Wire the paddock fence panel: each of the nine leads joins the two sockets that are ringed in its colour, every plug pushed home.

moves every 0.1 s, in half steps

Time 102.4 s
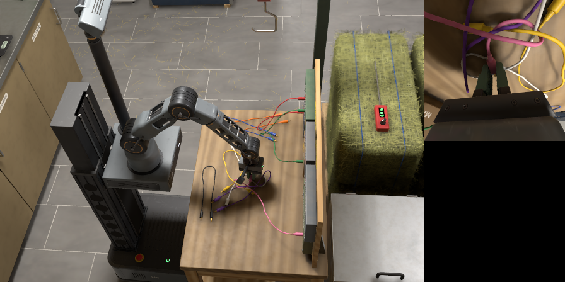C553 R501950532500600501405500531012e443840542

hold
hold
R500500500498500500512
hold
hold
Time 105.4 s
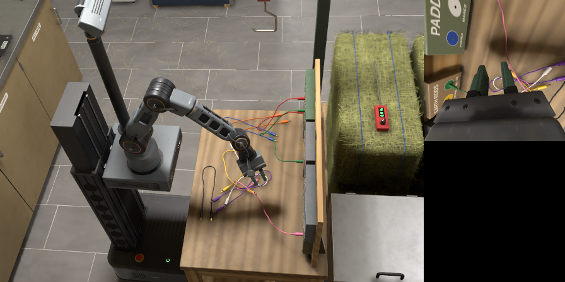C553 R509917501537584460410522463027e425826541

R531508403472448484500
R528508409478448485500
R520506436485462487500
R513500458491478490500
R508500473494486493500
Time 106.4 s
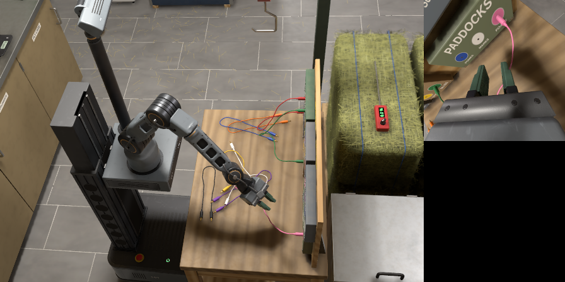C553 R516919476567567468441522422027e428831527

R519510440480470484500
R526510426475462481500
R530510427474458484500
R533512439475460489500
R535516447476462495500
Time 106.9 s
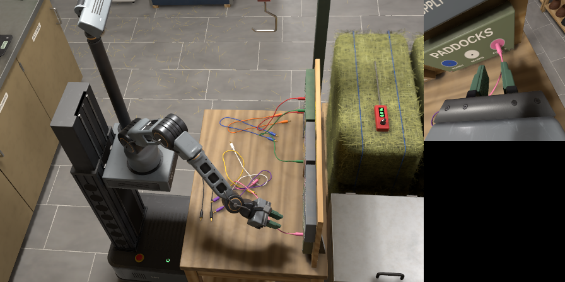C553 R524922458583552482475507403027e432842513

R534520461483470498500
R533524476490482500500
R526520488
R516512496498498500500
R506504499
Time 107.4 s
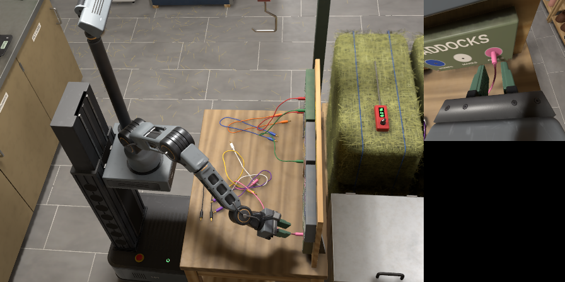C553 R530927453585551489487500401027e437853506

hold
hold
hold
R516508498
R532516495
R538520495
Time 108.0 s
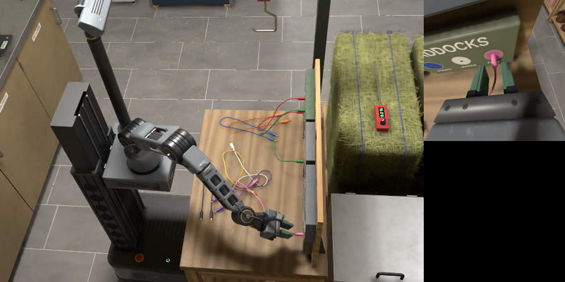C553 R534929453585552489487500401027e439857506

R534516496
R528512498
R522508497
hold
R502500500
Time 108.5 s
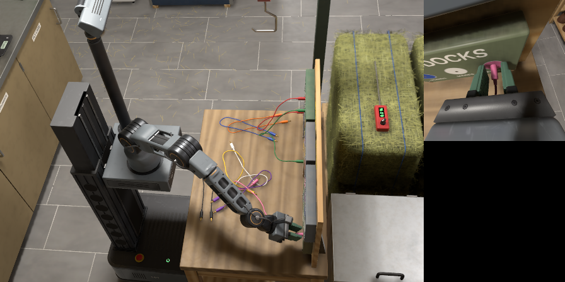C553 R540932452585551489487500401027e443863505

hold
R500500500500500500473
hold
R500500500
hold
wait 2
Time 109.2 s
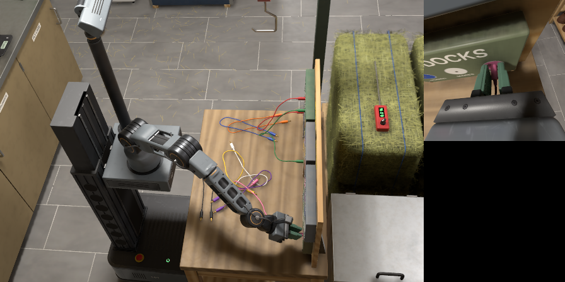C553 R540932452585551489487500401013e443863505

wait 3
R500500498
hold
hold
R487500499
R475500500
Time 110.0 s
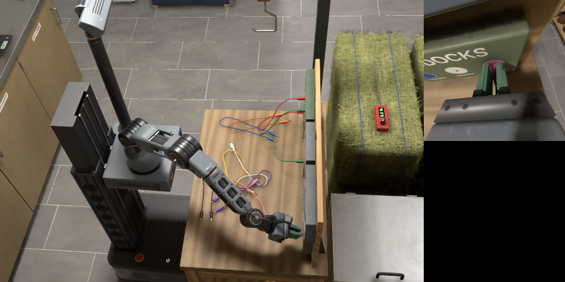C553 R540932452585551489487500401012e443863505

R464500502
R458500504
R460498503
R464500504
R479500505
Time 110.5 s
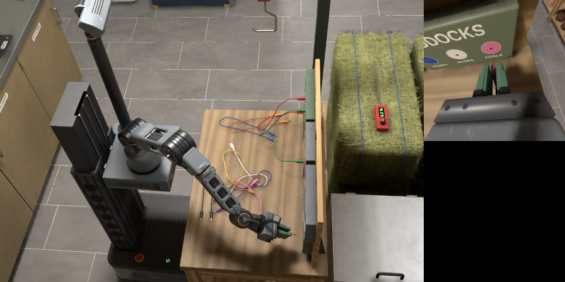C553 R529932453585551488487500401012e438856505

R493500504
hold
hold
hold
R480482511500498498500
R458462524
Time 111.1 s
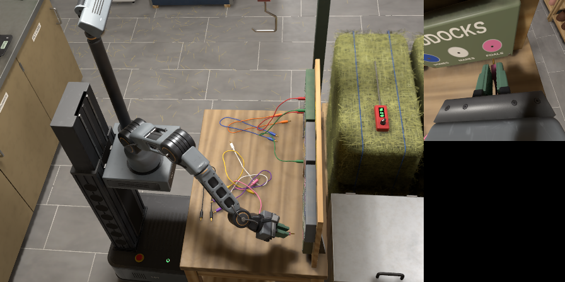C553 R528930454585551489487500401012e437853506

R449442538501498498500
R453434552501496498500
R459428563501496496500
R465422572501496496500
R472422576499496496500
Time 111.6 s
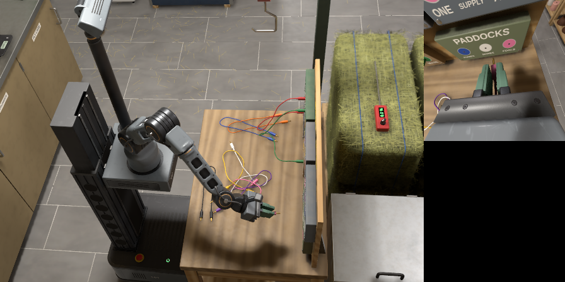C553 R516913469587548491489501401012e425834517

R476424575500496498500
R476426575501496498500
R475426580501496496500
R478428581501496496500
R480428581501496496500
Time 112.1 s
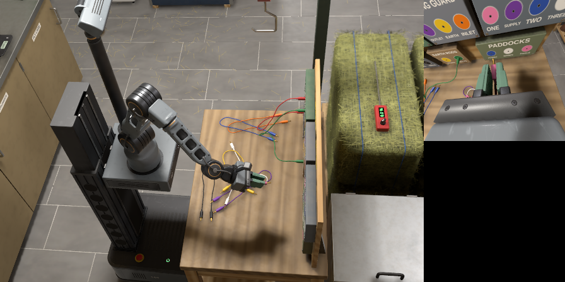C553 R509893489589545493492501400012e410821534

R481426578501494496500
R483420578
R484418573501496498500
R487414569501496496500
R489412560501496496500
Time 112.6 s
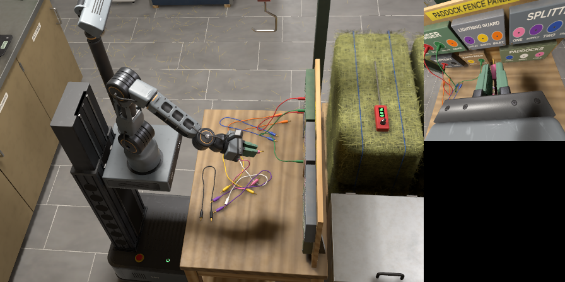C553 R505871510591542497496502400012e393816548

R492406555499496496500
R493400541499496496500
R496394526501496496500
R497392515501496498500
R498390511501496498500
